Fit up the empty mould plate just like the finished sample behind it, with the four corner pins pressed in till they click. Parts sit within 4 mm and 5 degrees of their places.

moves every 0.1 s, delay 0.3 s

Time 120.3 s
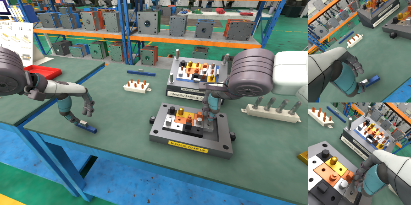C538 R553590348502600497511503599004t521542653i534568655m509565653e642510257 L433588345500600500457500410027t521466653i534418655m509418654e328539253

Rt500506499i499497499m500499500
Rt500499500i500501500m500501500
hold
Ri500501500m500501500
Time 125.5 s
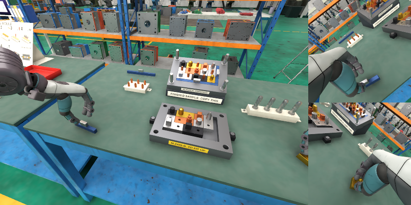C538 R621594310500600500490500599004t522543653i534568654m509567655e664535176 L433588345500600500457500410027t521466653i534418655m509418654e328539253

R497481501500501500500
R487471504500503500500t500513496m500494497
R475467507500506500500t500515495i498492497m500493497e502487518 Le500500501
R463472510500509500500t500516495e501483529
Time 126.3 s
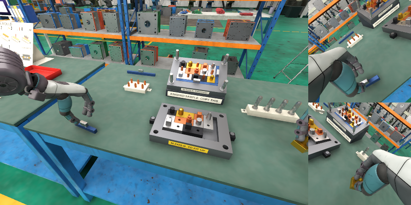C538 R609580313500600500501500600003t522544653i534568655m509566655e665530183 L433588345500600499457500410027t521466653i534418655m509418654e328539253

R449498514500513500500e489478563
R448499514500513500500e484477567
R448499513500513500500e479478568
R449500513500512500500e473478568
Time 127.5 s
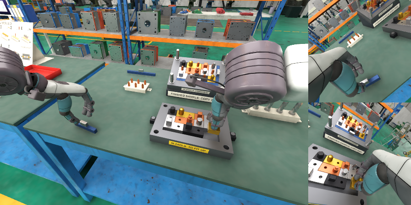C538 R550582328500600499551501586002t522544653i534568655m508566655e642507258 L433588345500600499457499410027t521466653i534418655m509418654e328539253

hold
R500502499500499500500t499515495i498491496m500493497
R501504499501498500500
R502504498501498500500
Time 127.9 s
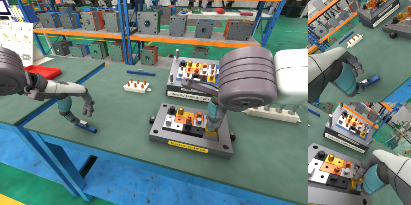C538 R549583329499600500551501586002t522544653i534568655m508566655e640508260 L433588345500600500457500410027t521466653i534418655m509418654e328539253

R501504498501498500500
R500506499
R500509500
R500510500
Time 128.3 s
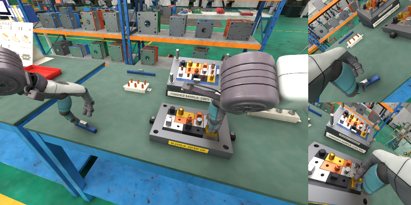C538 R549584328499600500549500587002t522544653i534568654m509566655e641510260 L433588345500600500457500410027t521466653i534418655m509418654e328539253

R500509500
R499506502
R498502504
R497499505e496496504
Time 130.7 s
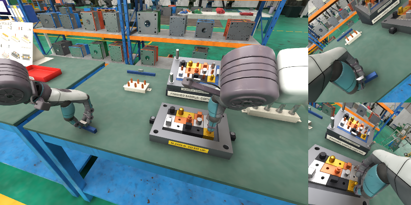C538 R549580330499600501549499587025t521535653i534580655m509581655e640508260 L433595344500600499457499410010t522458653i534429655m509427654e328539252

R537470487499493500500e526501451 Lt501488497i499508499m500503498
R542480486500492500500e528510446 Lt502479494i498512497m499506497
R545487485500491500500e529524445 Lt502475491i497514495m499510495
R547494484499490500500e527533445
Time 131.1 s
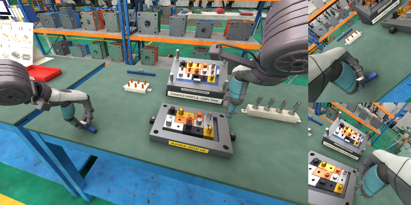C538 R558563327500600500542500591023t521536653i533579655m509580655e647502247 L433595344500600499457500410009t522459653i534430655m509429654e328539252

R549499484499490500500e522530443 Lm499510495
R548500484500490500500e517524441
R547499484500491500500 Li497514494
R545501485500491500500
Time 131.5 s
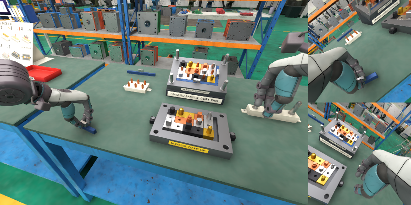C538 R578558320500600500529500596023t521536653i533579655m509580655e658511223 L433595344500600499457500410006t521457653i534431655m509429654e328539252

R540504487500492500500 L500498500
R528508491500494500500 L501490500
R516511495 L502479500500501500500
R506507498 L507469500500503500500
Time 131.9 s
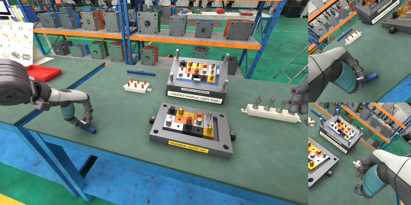C538 R597558314500600500515500599023t521536653i533579655m509580655e664521199 L433595344500600499457500410006t521457653i534431655m508429654e328539252

R501502499 L514461500500504500500
L525459499499508500500
L535463498499511500500
L543470498499514500500
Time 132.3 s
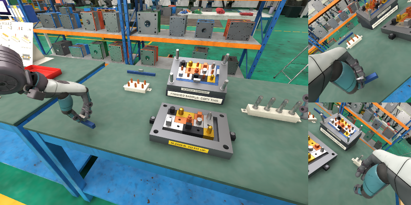C538 R603561311500600500511500599023t521536653i533579655m509580655e665526190 L435585344500600500455500411006t521457653i533431655m508429654e328538253

L547477498499515499500
Re499500500 L550483498499516499500e520483543
L551488497500517499500e524482543
L552491497500517499500e526484543
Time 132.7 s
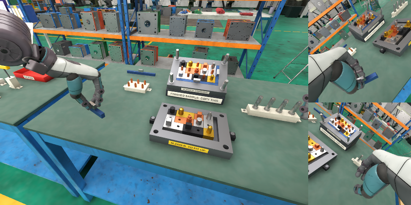C538 R603561311500600500511500599023t521536653i533579655m509580655e665526190 L451570343500600499440499420006t521457653i533431655m508429654e333534267

L553495497499517499500e528487543
R500500500500499500500 L553497498499517498500e531488542
L553498498499517498500e534489541
R500500500500500500500 L552499497499517499500t504477492i497515494e536490540
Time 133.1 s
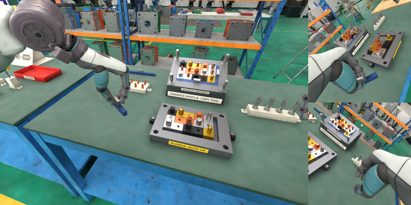C538 R603561311500600500511500599023t521536653i533579655m509580655e665526190 L473566342500600498422499437006t521457653i533431655m508429654e343528286

Re500497499 L553499497499517499500e540490539
L553499497499517499500e542493538
L553499498499517499500e545496537
L553500498499517499500e548498535
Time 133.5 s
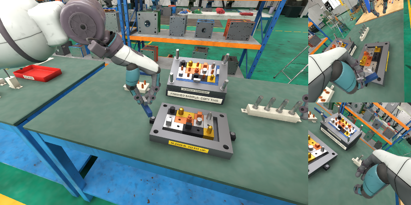C538 R603561311500600500511500599023t521536653i533579655m509580655e665526190 L496565341500600496409499459006t521457653i533431655m508429654e358522305

L553499498499517499500e549497532
L553500497499517499500e551501530
L553499497500517499500e552502527
L553499497499517499500e554506525
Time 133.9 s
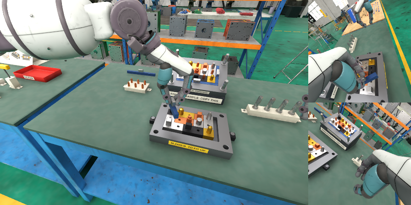C538 R603561311500600500511500599023t521536653i533579655m509580655e665525190 L519565339500600494401499484006t521457653i533431655m508429654e378519321

L553499497499517499500e556506522
L551506497499516500500e557509519
L546512498500515499500e553513515
L529526499500509499500e533517509
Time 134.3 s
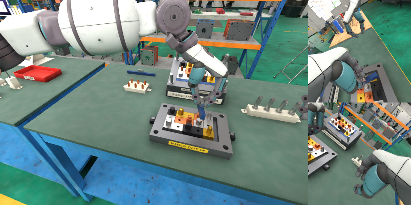C538 R603562311500600500511500599023t521536653i533579655m509580655e665525190 L543565338499600493401499510006t521457653i533431655m508429654e402520334

L510538500500503499500e511520504
L499534500e499517501
L498524500e496512500
L500511499
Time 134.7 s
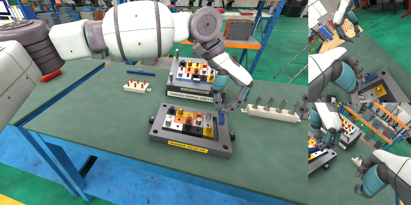C538 R603561311500600500511500599023t521536653i533579655m509580655e664525190 L558574337497600492404499528006t521457653i533431655m508429654e422525340

L500504499
hold
hold
hold
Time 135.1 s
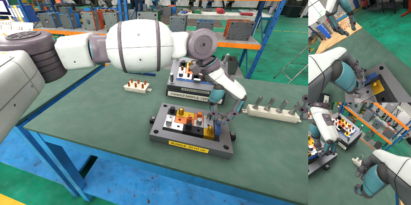C538 R603561311500600500511500599023t521536653i533579655m509580655e665525190 L559583337498600492404500528006t521457653i533431655m508429654e423531340

hold
L499500500499498500500
L498501500499497499500
L498502500499496498500
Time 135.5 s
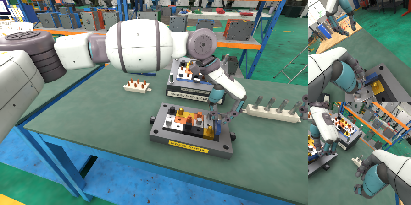C538 R603561311500600500511500599023t521536653i533579655m509580655e665525190 L558583337498600492404500528006t521457653i533431655m508429654e423531340

L498501500498496498500
hold
L500500500
hold
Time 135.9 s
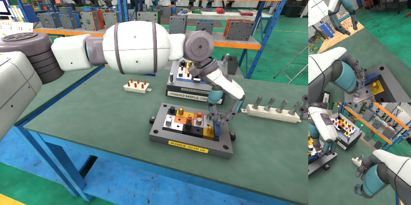C538 R603561311500600500511500599023t521536653i533579655m509580655e665525190 L558584337500600491403502523006t521457653i533431655m508429654e421532340

hold
L500500499500501501500
L501500499
L502501500500501501500
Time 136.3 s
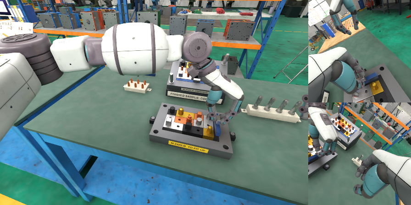C538 R603561311500600500511500599023t521536653i533579655m509580655e665525190 L558584337501599490403503522006t521457653i533431655m508429654e419533340

L501501500500501502500
L500502500
L500502500
L500503500
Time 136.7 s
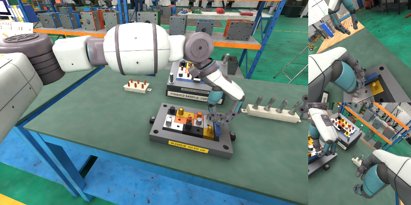C538 R603561311500600500511500599023t521536653i533579655m509580655e665525190 L558585337499599490403502524006t521457653i533431655m508429654e421533340

L500503500i497516494m500509496
L500502501
L500500503
L501499503
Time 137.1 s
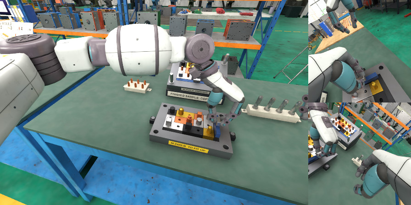C538 R603561311500600500511500599023t521536653i533579655m509580655e665525190 L558586337498599490403501524006t521457653i533431655m508429654e422533340

L501499502
L500499501501500499500
L500500499502500499500
L499501498503500499500
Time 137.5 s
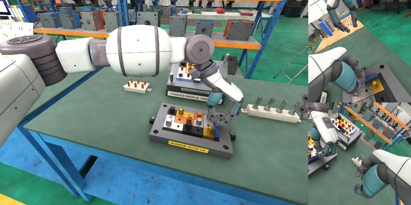C538 R603561311500600500511500599023t521536653i533579655m509580655e665525190 L559587338498599490403501524006t521457653i534432655m509429654e422534340

L500501498504500499500t505477492
L500502498503500499500e496494499
L499502498503500499500e497495499
L499503499
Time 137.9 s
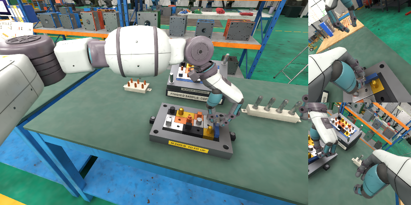C538 R603561311500600500511500599023t521536653i533579655m509580655e665525190 L558587338499600493403501524006t521457653i534432655m509429654e421534340

R500500500 L500504499
L500505500
L500504500
L500502499
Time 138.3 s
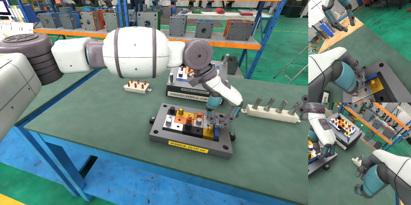C538 R603562312500600500511500599023t521536653i533579655m509580655e665525190 L558589338501600497403501524006t522457653i534431655m509429654e420533340

L500500499
hold
hold
Lt502488497i498508497m499505498
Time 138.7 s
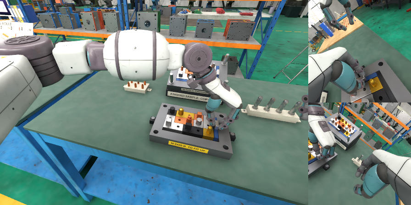C538 R604562312500600500511500599023t521536653i533579655m509580655e665525190 L558591337501600496403501524006t522457653i534431655m509429654e420534340

Lt500499500i500501500m500501500
Lt500501500i500499500m500499500
Li500499500
Lt500500499i500499499m500499499
L500499500i500499500m500498500
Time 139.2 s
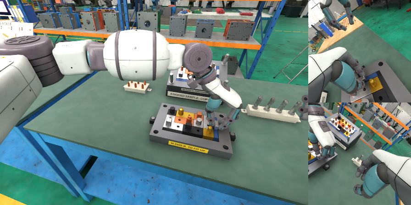C538 R604562312500600500511500599023t521536653i533579655m509580655e665525190 L558591337501600496403501524008t521459654i534431656m509429655e420534340

L500498500t501504500i500495500m500495500
L500496500t500505500i499491500m500495501
L499488500i500493499m500496500
L498477501t500501500i500497499
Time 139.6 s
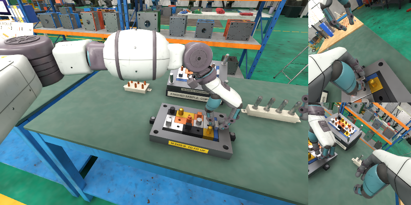C538 R604562312500600500511500599023t521536653i533579655m509580655e665525190 L558590337501600497403501524011t521460653i534429655m509427654e420534340

L493465503t500498500e495482498
L487459506e491480497
L478457511e481481494
L468462515500501500500e475486492
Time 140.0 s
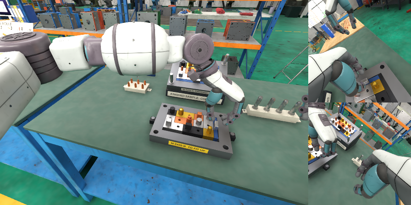C538 R604562312500600500511500599023t521536653i533579655m509580655e665525190 L558583338501600497403501524021t521464653i534422654m509422654e420532340

L461468519e469491490
L456477521500500501500e467496489
L454484523500500501500e466500488
L453488524e466502487
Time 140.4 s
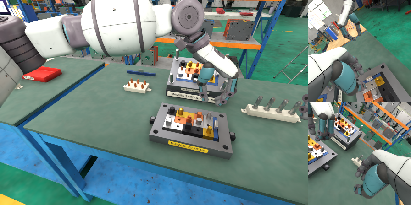C538 R604561312500600500511500599023t521536653i533579655m509580655e665525190 L547565343501600497403502524019t521462653i534422654m509422654e412524337

L451492525e469503487
L450495525500500501500e469505486
L450498524e470504485
L451500524500501501500e472503485
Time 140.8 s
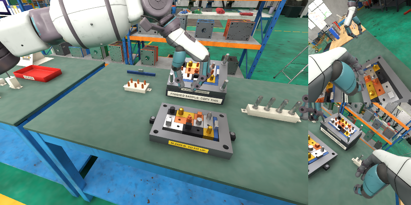C538 R603561311500600500511500599023t521536653i533579655m509580655e665525190 L527558353501600497403502524019t521462653i534422654m509422654e397523332

L451501525501501501500
L451502525
L451500525e477504485
L450501525e481502487
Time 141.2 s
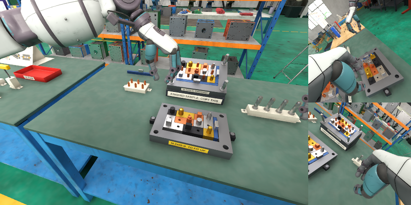C538 R604561311500600500511500599023t521536653i533579655m509580655e665525190 L506557363501600498403501525019t521462653i534422654m509422654e384525326

L451500524e482502487
L452501524501500501500e485502489
L453503524e487502490
L457507521e490504493
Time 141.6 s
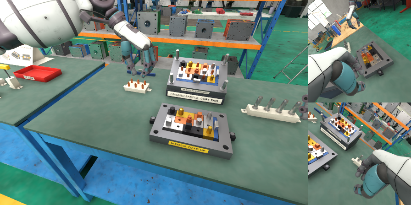C538 R604561312500600500511500599023t521536653i533579655m509580655e665525190 L484557374501600498403501525019t521462653i534422654m509422654e374527319

L470512515e494505496
L484515508e495505496
L495508503
hold
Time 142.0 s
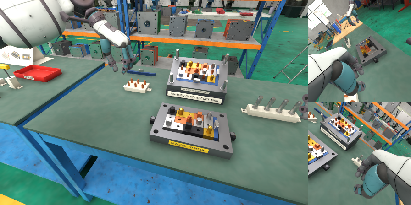C538 R603561311500600500511500599023t521536653i533579655m509580655e665524190 L465558383501600499403501525019t521462653i534422654m509422654e367528314

L501500500
hold
hold
hold
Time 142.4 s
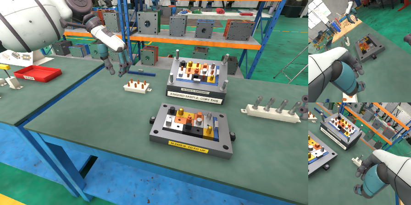C538 R604562312500600500511500599023t521536653i533579655m509580655e665525190 L462562385500600499403500525019t521462653i534422654m509422654e366530314

L500500500 B504500500
B515500500
B531500500
B545500500
B554500500
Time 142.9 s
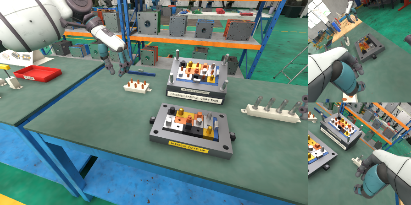C538 R604561312500600500511500599023t521536653i533579655m509580655e665525191 L462562385500600499403500525019t521462653i534422654m509422654e366530314

B556500500
B552500499
B543500499
B530500500
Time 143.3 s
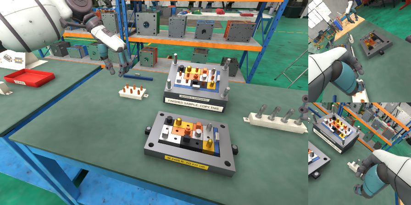C538 R604562312500600500511500599023t521536653i533579655m509580655e665525190 L462562385500600500403500525019t521462653i534422654m509422654e366530313

B514500500
hold
hold
hold
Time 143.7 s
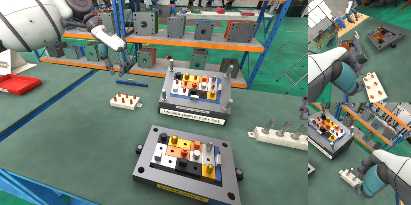C538 R603562311500600499511501599023t521536653i533579655m509580655e664525189 L462563385500600499403500525019t521462653i534422654m509422654e366530313

hold
hold
hold
hold
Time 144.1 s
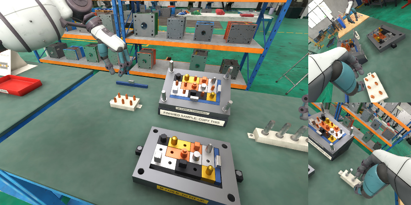C538 R604561312500600500511500599023t521536653i533579655m509580655e665525191 L462562385500600500403500525019t521462653i534422654m509422654e366531314

hold
hold
hold
Lt500503501i500495502m499502499
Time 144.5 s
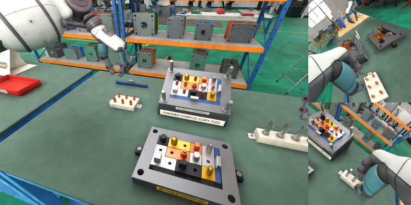C538 R604562312500600500511500599023t521537653i533579655m509580655e665525190 L462562385500600499403500525019t521462653i534422654m509422654e366530314

Lt499517503i497479504m498514487
Lt499535502i494463502m498522466
Lt500543499i490458498m500520449
Lt501534496i493468495m501510458
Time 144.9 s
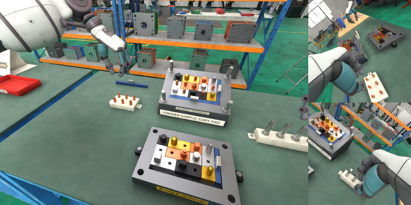C538 R604562312500600500511500599023t521537653i533579655m509580655e665525190 L462562385500600499403500525020t521463653i534421655m509422654e366530313

Lt501521496i493483496
Lm501501492
Lm500499494
Lt500495501i499501500
